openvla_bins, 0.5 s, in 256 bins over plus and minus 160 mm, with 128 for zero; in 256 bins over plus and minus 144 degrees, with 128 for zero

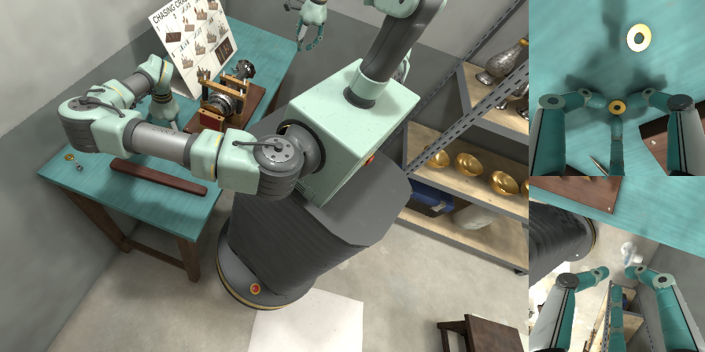R 142 -482 937, -18 53 83, 52 -66 54, 27, tips 0 -22 147, 18 11 147, -18 10 147. L -340 -161 903, -18 53 83, 34 -76 56, 34, tips 0 25 133, 22 -12 132, -22 -13 132. Base. Camera 1522, 18 -53 -83

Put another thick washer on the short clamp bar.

128 128 128 128 128 128 48 128 128 128 128 128 128 128 128 128 128 128 128 128 128 128 35 128 122 128 122 131 128 133 130 128 128 128 128
